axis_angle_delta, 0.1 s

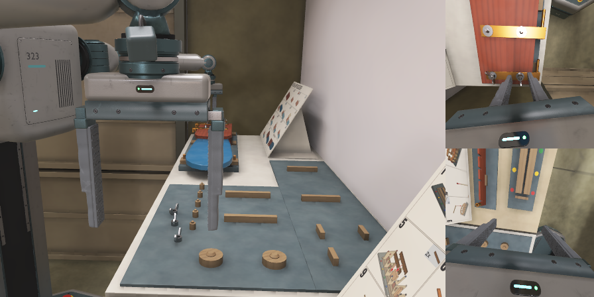R 642 -418 177, 0 0 -100, -96 -28 0, 128. L 268 809 81, 0 0 -100, -90 -43 0, 43. Base. Camera 837 -777 360, -29 93 -24, 95 30 2

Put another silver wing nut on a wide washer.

right position: 0.0 0.0 0.0
left position: -0.1 -0.1 0.0; rotation: -0.60 0.76 -0.26 0.1
base: 0.0 0.0 0.0
